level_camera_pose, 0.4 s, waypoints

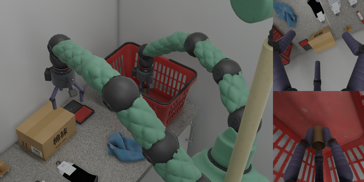R 82 1421 1556, 0 100 -1, -65 -1 -76, 27. L -224 1069 1113, 0 100 0, -58 0 -82, 102. Camera 1517, 2 67 74, 100 -3 0
R521855639500600499435499424027 L444767528500600500442500418102

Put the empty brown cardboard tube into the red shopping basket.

R520871639500600500435500424024
